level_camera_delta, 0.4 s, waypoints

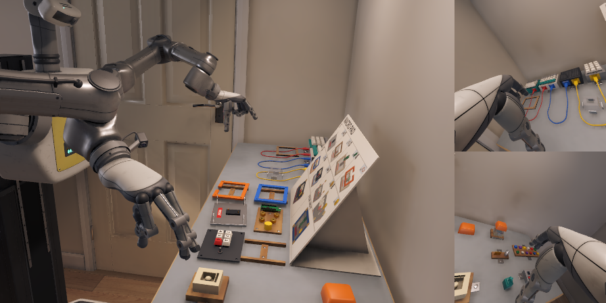R -90 311 508, 28 95 -17, 66 -32 -68, 104, tips 9 -10 133, 26 112 135, 7 113 135, -11 43 72. L 60 311 1354, 32 95 7, -86 32 -41, 74, tips 9 10 133, 17 -112 134, 7 -47 83, -11 -43 72. Base. Camera 481, 1 30 95, 100 -2 0

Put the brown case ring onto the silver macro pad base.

Rt500500500i500500500r499500499 L507502509501501500489t501493501i499511502m500500497r500500501 B500500500
